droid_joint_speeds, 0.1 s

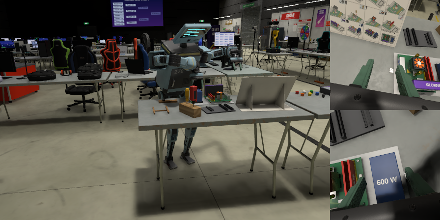R joints 121 5 -102 125 -111 99 140, 363 -8 137, 46 -16 -87, -33 -94 -1, 79. L joints 95 107 -63 134 -84 44 4, 421 392 269, 67 -32 -67, -43 -90 0, 46. Torso joints 425. Base. Camera 2157 -1201 611, -86 42 -30, 44 90 -2

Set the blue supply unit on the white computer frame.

[0.47, 0.25, 0.13, 0.11, 0.36, -0.24, -0.35, 0.28, -0.03, -0.02, -0.03, 0.00, -0.06, -0.02, 0.03, 0.58, 0.011, 0.000, 0.000, 0.00]
